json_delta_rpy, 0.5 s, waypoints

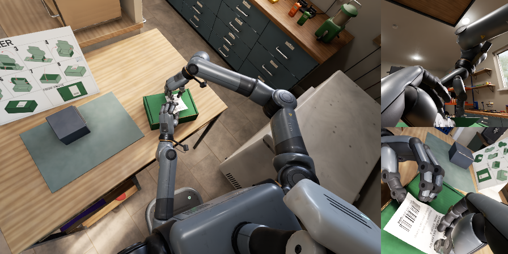R 619 -91 892, -6 -9 -99, 12 99 -10, 12, tips 17 32 124, 25 61 125, 6 60 124, -14 63 121. L 541 -65 915, 69 -66 -30, -57 -24 -79, 27, tips 13 -22 123, 25 -66 124, 6 -66 124, -14 -65 121. Base. Camera 172 162 1645, 32 -32 -89, -35 -91 20

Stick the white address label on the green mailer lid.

{"right": {"position": {"x": 0.0, "y": -6.2, "z": -16.7}, "rotation": {"roll": -1.2, "pitch": 0.7, "yaw": -0.1}, "grip": 0.21, "thumb": {"thumb_x": -0.1, "thumb_y": 0.1, "thumb_z": 0.0}, "index": {"index_x": 0.9, "index_y": 7.3, "index_z": 1.8}, "middle": {"middle_x": 0.0, "middle_y": 9.5, "middle_z": 4.0}, "ring": {"ring_x": 0.4, "ring_y": 0.2, "ring_z": 0.1}}, "left": {"position": {"x": -33.3, "y": 4.6, "z": 2.8}, "rotation": {"roll": -0.3, "pitch": -0.1, "yaw": -2.5}, "grip": 0.25, "thumb": {"thumb_x": 7.4, "thumb_y": -4.0, "thumb_z": -0.6}, "index": {"index_x": 0.1, "index_y": -0.2, "index_z": 0.3}, "middle": {"middle_x": 0.0, "middle_y": 0.3, "middle_z": -0.1}, "ring": {"ring_x": -0.2, "ring_y": -0.1, "ring_z": 0.0}}, "base": {"forward": -0.1, "left": 0.0, "turn_left": 0.0}}
